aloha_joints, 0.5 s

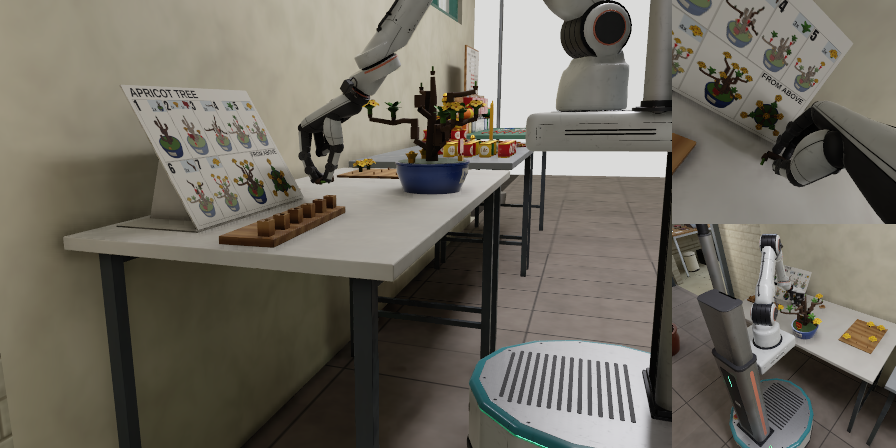R joints -29 35 111 -97 26 112, 640 237 803, 4 -2 -100, 99 -12 4, 7, tips 21 51 177, 34 78 178, 9 80 178, -14 60 80, -31 59 72. Torso joints 526. Base. Camera 70 1471 945, 39 -90 -19, -92 -39 -2
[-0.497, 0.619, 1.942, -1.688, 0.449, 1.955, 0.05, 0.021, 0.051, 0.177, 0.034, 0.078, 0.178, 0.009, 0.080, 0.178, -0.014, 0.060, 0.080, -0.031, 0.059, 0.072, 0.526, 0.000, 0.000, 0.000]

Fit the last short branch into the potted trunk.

[-0.517, 0.536, 1.864, -0.853, 0.460, 1.259, 0.00, 0.022, 0.061, 0.174, 0.033, 0.073, 0.176, 0.008, 0.076, 0.176, -0.014, 0.060, 0.080, -0.030, 0.059, 0.072, 0.526, 0.000, 0.000, 0.000]
